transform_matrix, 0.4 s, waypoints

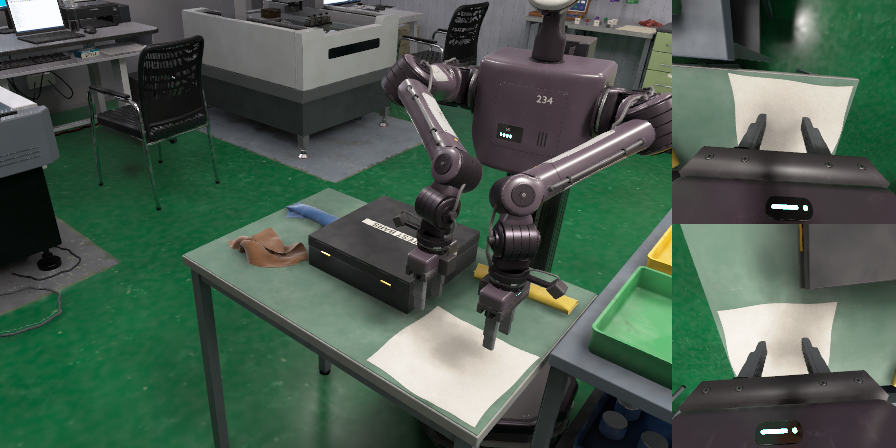R 581 -17 109, -1 0 -100, -99 15 1, 50. L 605 139 101, 0 0 -100, 99 -15 0, 50. Base. Camera 1471 350 797, -73 -49 -48, -56 83 1
right matrix: -0.149 -0.989 -0.007 0.581 -0.989 0.149 0.001 -0.017 0.000 0.007 -1.000 0.109; gripper: 0.050
left matrix: 0.149 0.989 -0.001 0.605 0.989 -0.149 0.003 0.139 0.003 -0.001 -1.000 0.101; gripper: 0.050
base: 0.000 0.000 0.000

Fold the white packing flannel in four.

right matrix: -0.148 -0.989 -0.006 0.579 -0.989 0.148 0.000 -0.017 0.001 0.006 -1.000 0.107
left matrix: 0.149 0.989 0.001 0.603 0.989 -0.149 0.002 0.139 0.002 0.000 -1.000 0.099
base: 0.009 -0.002 0.000
